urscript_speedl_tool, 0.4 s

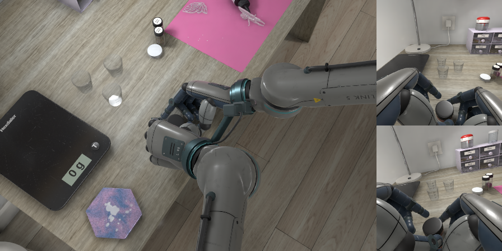R -42 726 320, -60 65 -46, -62 -2 79, 26, tips 15 17 122, 15 78 123, 6 36 87, -8 31 78, -18 32 70. L -44 697 309, 6 81 59, 98 5 -17, 23, tips 15 -19 122, 15 -76 123, 6 -36 87, -9 -32 78, -18 -32 70. Camera 745, -2 92 40, 100 2 0

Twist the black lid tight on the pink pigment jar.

speedl(in_tool([0.000, 0.000, 0.000, 0.00, 0.00, 0.00]), a=5) # right
rq_move(196) # right
set_thumb([0.001, 0.013, 0.000]) # right
set_index([0.000, 0.009, 0.000]) # right
set_middle([0.000, 0.000, 0.000]) # right
set_ring([0.000, 0.000, 0.000]) # right
set_little([0.000, 0.000, 0.000]) # right
speedl(in_tool([0.000, 0.000, 0.000, 0.00, 0.00, 0.00]), a=5) # left
rq_move(193) # left
set_thumb([0.000, 0.000, 0.000]) # left
set_index([0.000, 0.000, 0.000]) # left
set_middle([0.000, 0.000, 0.000]) # left
set_ring([0.000, 0.000, 0.000]) # left
set_little([0.000, 0.000, 0.000]) # left
